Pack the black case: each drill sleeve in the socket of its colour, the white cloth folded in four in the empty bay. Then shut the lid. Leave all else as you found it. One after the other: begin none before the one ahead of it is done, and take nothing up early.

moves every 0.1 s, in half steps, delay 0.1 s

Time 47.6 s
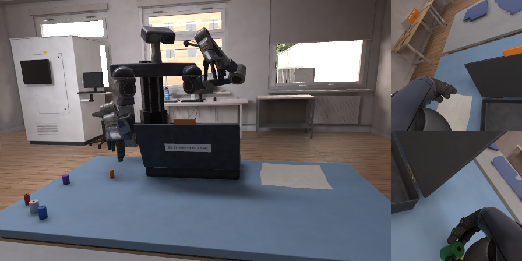C512 R410592549500600500545501411017t516530624i524561625m506562625r490542556l478542551e401593626 L518507568500600500459500591096t515512623i521394624m504394625r487393622l472396602e559502626

R604498522500486498500
R604498526500490498500
R602498528500494498500
R600498530500496498500
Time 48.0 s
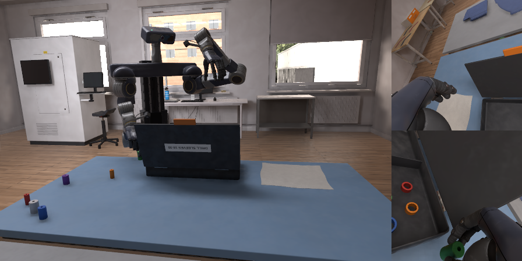C512 R433592554500600500554500416017t516530624i524561625m506562625r490542556l478542551e400593628 L518507568500600500459500591096t515512623i521394624m504394625r487393622l472396602e559502626

R600498530500496500500
R602500530500494500500e455496413
R600500528500494498500e463488390
R588500525500496498500e485482393
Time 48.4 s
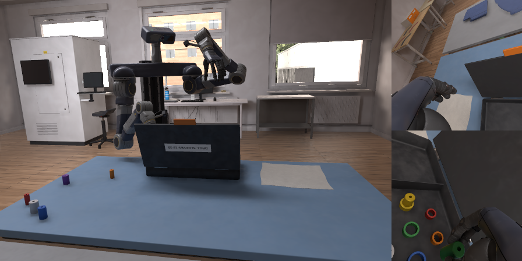C512 R455592560499600500557501418017t516530624i524561625m506561625r490542556l478542551e393592617 L518506568500600500459500591096t515512623i521394624m504394625r487393622l472396602e559502626

R578500523e509482413
R555516519500498498500e512492461
R533532512
R514540507t501514496m500494498r500501499
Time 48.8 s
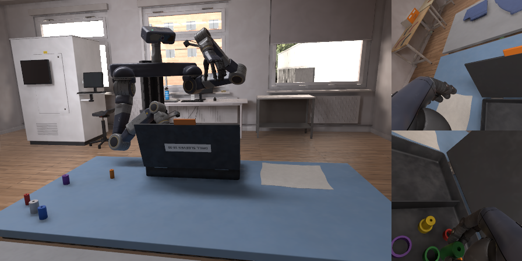C512 R470595564499600500559500419017t516530624i524561625m506561625r490542556l478542551e393589599 L518507568500600500459500591096t515512623i521394624m504394625r487393622l472396602e559502626

R502540502
R498526500
hold
hold
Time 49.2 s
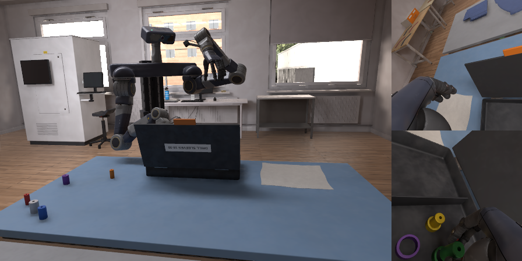C512 R471602564500600500558500419017t516530624i524561625m506562625r490543555l478542551e392591607 L518506568500600500459500591096t515512623i521394624m504394625r487393622l472396602e559502626

hold
R496504502
R496510502
R496510502
R498510502
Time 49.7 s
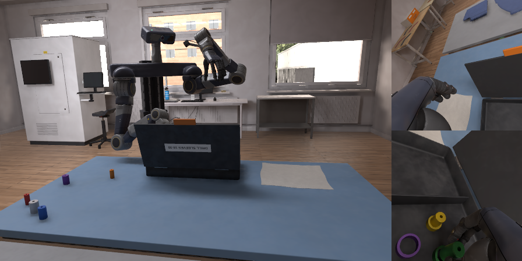C512 R471603564500600500559500419017t516530624i524561625m506562625r490543555l478542551e393592610 L518507568500600500459500591096t515512623i521394624m504394625r487393622l472396602e559502626

R498510500
R498510500
R498512502
R498514502
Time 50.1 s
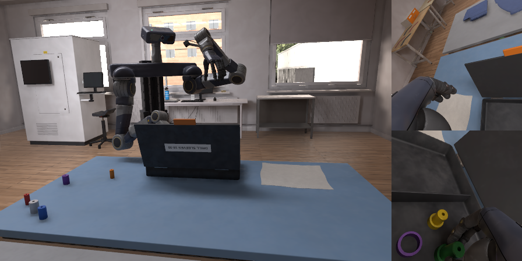C512 R471606564500600500559500419017t516530624i524561625m506562625r490543555l478542551e393592614 L518507568500600500459500591096t515512623i521394624m504394625r487393622l472396602e559502626

R498512502
R498508502
R498504502
hold
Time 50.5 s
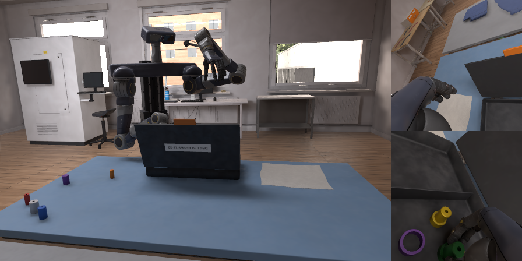C512 R471608564500600500559500419017t516530624i524561625m506562625r490543555l478542551e394593618 L518507568500600500459500591096t515512623i521394624m504394625r487393622l472396602e559502626

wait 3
R498500502
hold
R496500502
hold
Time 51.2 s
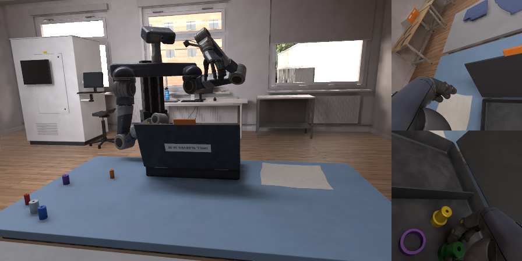C512 R471608564500600500559500419017t516530624i524561625m506562625r490543555l478542551e394593619 L518507568500600500459500591096t515512623i521394624m504394625r487393622l472396602e559502626

hold
R498502502t500511497i498493498m500495498
Rt500504499i499498499m500498499
Rt500499500i500501500m500501500
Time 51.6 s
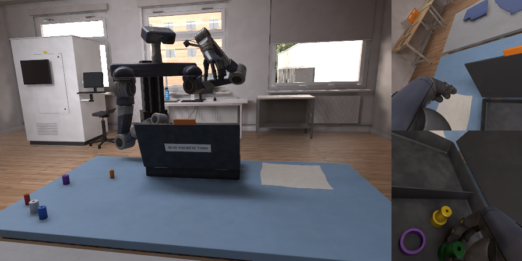C512 R471609564500600500559500419017t516530624i524561625m506562625r490543555l478542551e394593620 L518507568500600500459500591096t515512623i521394624m504394625r487393622l472396602e559502626

Rt500498500i500502500m500502500
Rt500497500i500502500m500503500
Rm500502500
Rt500499500i500501500
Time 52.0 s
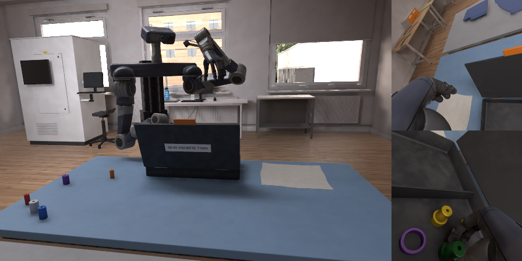C512 R471609564500600500559500419022t515528624i524564625m506565625r490543555l478542551e395593620 L518507568500600500459500591096t515512623i521394624m504394625r487393622l472396602e559502626

R498498500
R498494500
R498476500i500502500m500501500r500499502l500500502
R496454500r500498506l501498505
R490440499r500499504l501497506
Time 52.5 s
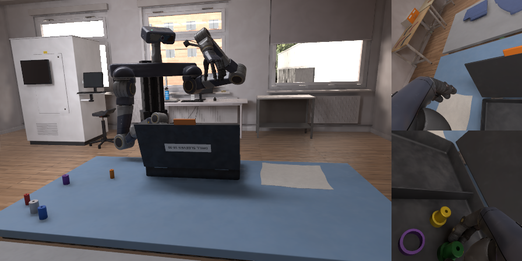C512 R471607564500600500558500419024t515527624i524565625m506566625r490543556l478542551e394592616 L518507568500600500459500591096t515512623i521394624m504394625r487393622l472396602e559502626

R478438495500502500500t500499500i499502500m500502500r500498506l500499503e492486428
R457456489502506500500r500499505l500500502
R435478480502510500500r500499505l500500502
R414492473500514500500r500500502
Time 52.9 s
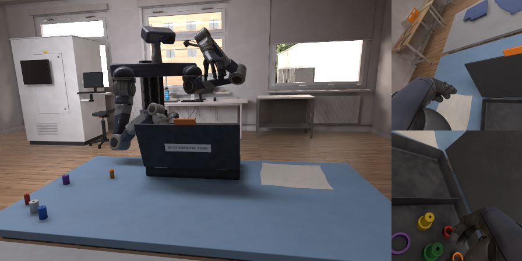C512 R466595562500600500557500418027t515527624i524568625m506568625r490540563l478540556e391590604 L518507568500600500459500591096t515512623i521394624m504394625r487393622l472396602e559502626

R400498470500516500500r500500501
R394500466500518502500l500500501
R394500464500518502500
R394500464500516502500
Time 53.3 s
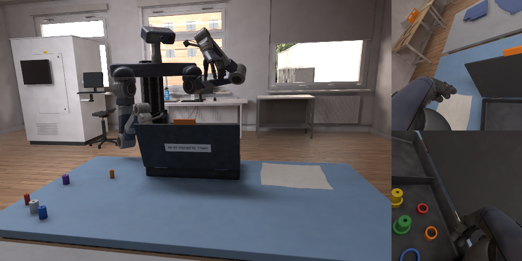C512 R446594556501600500547500412027t515526624i523568625m506568625r490540566l478540558e397593625 L518506568500600500459500591096t515512623i521394624m504394625r487393622l472396602e559502626

R392500465498516502500
R392500465498518500500l501499501
R394500466500518500500
R394500466500516502500
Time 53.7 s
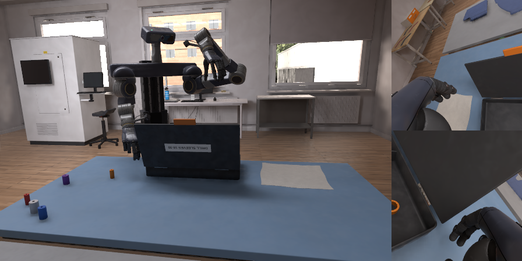C512 R422594548501600500535500406027t515526624i523568625m506568625r490540566l478540559e402592629 L518507568500600500459500591096t515512623i521394624m504394625r487393622l472396602e559502626

R400500468500516502500
R420504475500514500500
R445510483500510500500
R471522492
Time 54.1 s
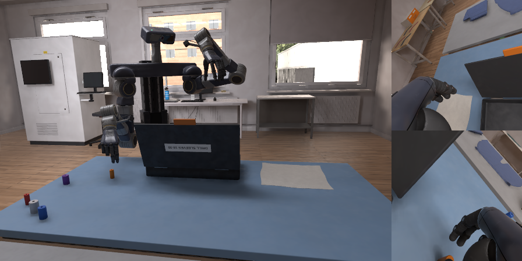C512 R402595541500600501524500403027t515526624i523568625m506568625r490540566l479539560e397593623 L518507568500600500459500591096t515512623i521394624m504394625r487393622l472396602e559502626

R490530499
R498522502
hold
hold
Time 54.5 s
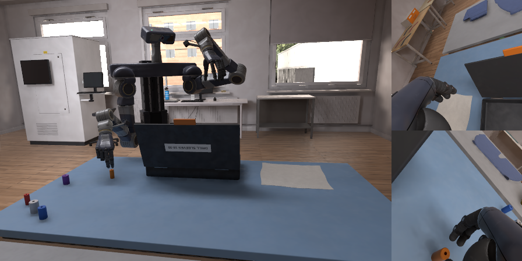C512 R398600540500600501522501402027t515526624i523568625m506568625r490540566l479539560e400593626 L518507568500600500459500591096t515512623i521394624m504394625r487393622l472396602e559502626

hold
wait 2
R502498502
hold
hold
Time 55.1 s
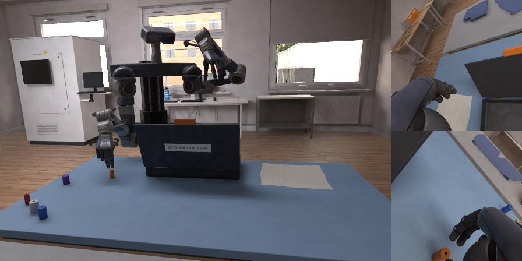C512 R398600540500600500522500402027t515526624i523568625m506568625r490540566l479539560e400593626 L518507568500600500459500591096t515512623i521394624m504394625r487393622l472396602e559502626

hold
R500518500
R498538500498502500500t500503500i500495500m500496500
R498544502t500504500m500495500
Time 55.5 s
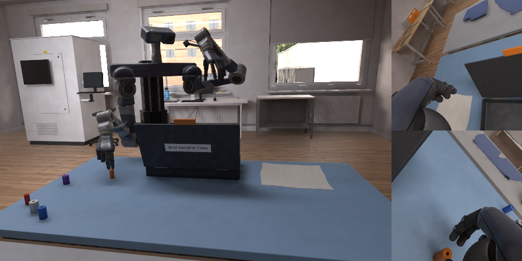C512 R398602539500600500522500402027t515526624i523568625m506568625r490540566l479539560e401593626 L518507568500600500459500591096t515512623i521394624m504394625r487393622l472396602e559502626

R500540502t500504500i500495500m500495500e533494518
R500524502t500504500i500494500m500495500e523496509
Ri500495500m500495500
Rt500504500i500494500m500495500
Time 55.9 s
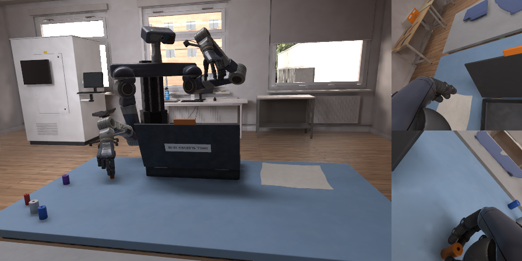C512 R398609539500600500521500402016t515531624i524561626m506562626r490540566l479539560e408592631 L518507568500600500459500591096t515512623i521394624m504394625r487393622l472396602e559502626

Rt500502499i500498499m500499499
Rt500507498i499497498m500498498r500500499l500500499
Rt501512496i499495498m500496497r500500497l500500497
Rt501513496m500495498l501500497
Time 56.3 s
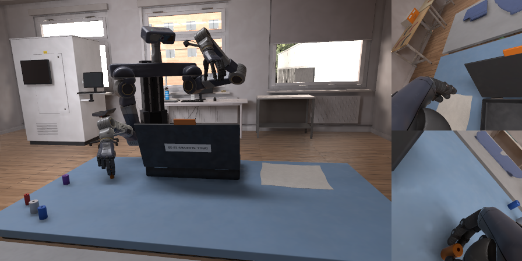C512 R398609539500600500521500402014t515531624i524559625m506560625r490540565l479539559e409592631 L518507568500600500459500591096t515512623i521394624m504394625r487393622l472396602e559502626

R500496502i499494498m500494498r500500497
R498478502r500500497l501501497
R498454502t501511497
R500434502500498500500r500500497l500500498
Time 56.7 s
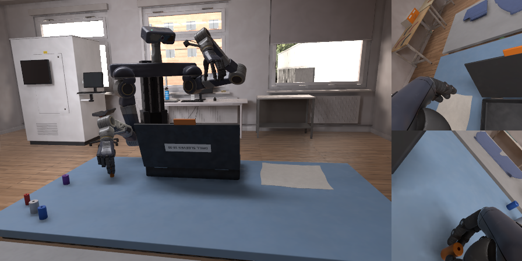C512 R398606540500600500521500402013t515532624i524559625m507560625r490540561l479540555e407592630 L518507568500600500459500591096t515512623i521394624m504394625r487393622l472396602e559502626

R504428504500496500500r500500497l500500498
R513442511500488500500
R521464519502480500500
R532482524502472500500r500501498l500501498
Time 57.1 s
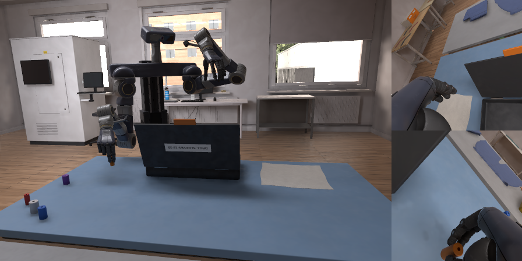C512 R400593541500600500527500404013t515532624i524559625m507560625r491540558l479540553e396593623 L518507568500600500459500591096t515512623i521394624m504394625r487393622l472396602e559502626

R540494530500466500500
R546500533500462498500
R556500533500464498500r499502499l500501499
R576498531500468500500
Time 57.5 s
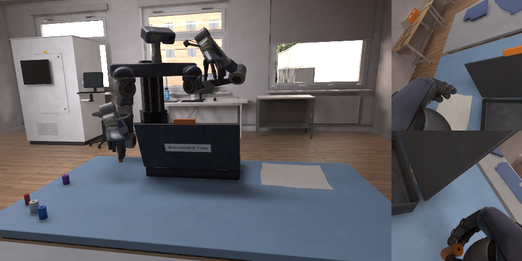C512 R410592547500600500551500414013t515532624i524559625m507560625r491541557l479541551e397593623 L518507568500600500459500591096t515512623i521394624m504394625r487393622l472396602e559502626

R596498526500476500500
R605500518
R609500511500500500500
R609498505500508498500e459496450
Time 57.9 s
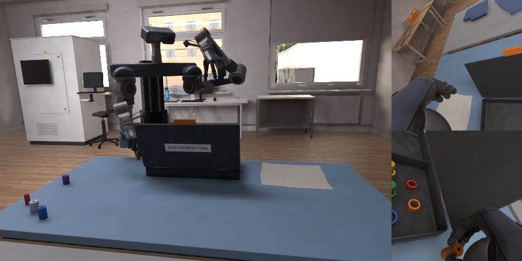C512 R431592551499600500562500422013t515532624i524559625m507560625r490542556l478542551e397593624 L518507568500600500459500591096t515512623i521394624m504394625r487393622l472396602e559502626

R606498502500512498500e451490417
R596500500500514498500e464484402
R586502501500512498500
R562516502500510498500
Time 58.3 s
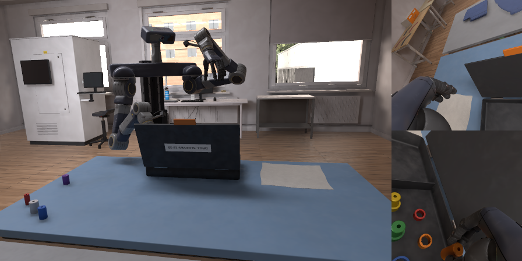C512 R453592551499600500556500417013t515532624i524559625m507560625r490542556l478542551e389591608 L518507568500600500459500591096t515512623i521394624m504394625r487393622l472396602e559502626

R540530502
R518540503500504498500
R504540502
R498526502
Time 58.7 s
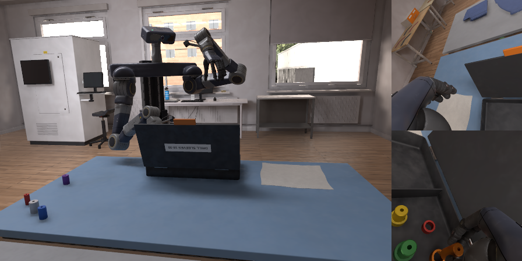C512 R461599552500600501552501415013t515532624i524559625m507560625r490542556l478542551e390590604 L518507568500600500459500591096t515512623i521394624m504394625r487393622l472396602e559502626

hold
R498500500498500500500
hold
hold
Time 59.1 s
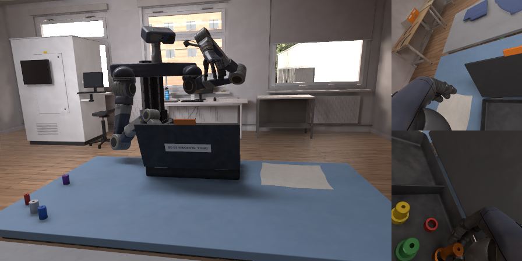C512 R461602551500600500552500415013t515532624i524559625m507560625r490542556l478542551e391591609 L518507568500600500459500591096t515512623i521394624m504394625r487393622l472396602e559502626

hold
hold
R496500502
R496500500
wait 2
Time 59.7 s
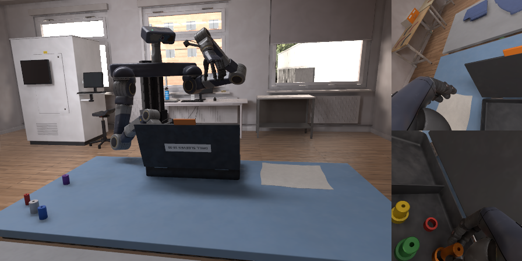C512 R461602552500600500552500415013t515532624i524559625m507560625r490542556l478542551e391591610 L518507568500600500459500591096t515512623i521394624m504394625r487393622l472396602e559502626

hold
R498504502
R498510504
R498512504
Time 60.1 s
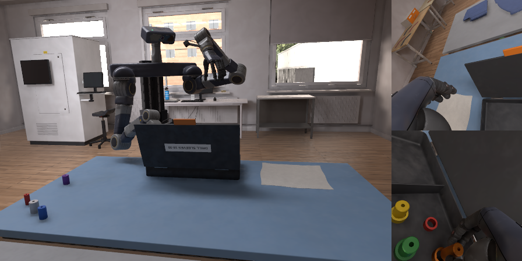C512 R461602551500600500552500415013t515532624i524559625m507560625r490542556l478542551e391591611 L518507568500600500459500591096t515512623i521394624m504394625r487393622l472396602e559502626

R498512502t502512497r500501500
R500510502
R500510502
R498512502
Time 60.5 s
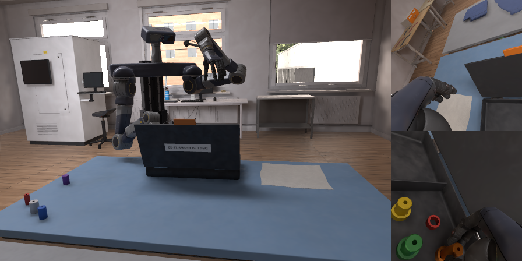C512 R461605552500600500552500415013t516532624i524559625m507560625r490543556l478542551e392592614 L518507568500600500459500591096t515512623i521394624m504394625r487393622l472396602e559502626

R498514502
R498512502
R498510500
hold
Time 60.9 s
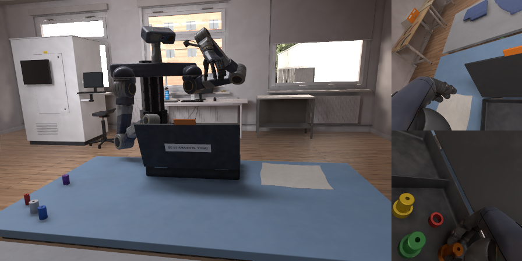C512 R461608552500600500552500415013t516532624i524559625m507560625r490543556l478542551e394592618 L518507568500600500459500591096t515512623i521394624m504394625r487393622l472396602e559502626

hold
Rt501509497i499496499m499496498
Rt500503499i500498499m500498499
Rt500499500i500501500m500501500
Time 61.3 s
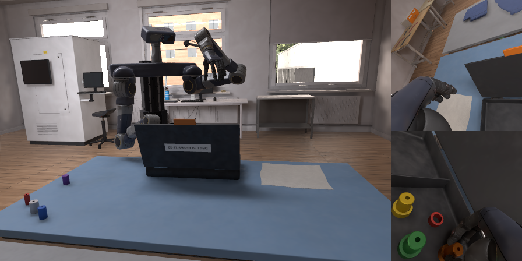C512 R461608552500600500552500415013t516532624i524560625m506560625r490543556l478542551e394592619 L518507568500600500459500591096t515512623i521394624m504394625r487393622l472396602e559502626

Rt500498500i500502500m501502500
Rt500498500i500503500m500503500
R498500502
R498496502t500499500i500501500
R498476502i500502500m500501500r500499502l500499503
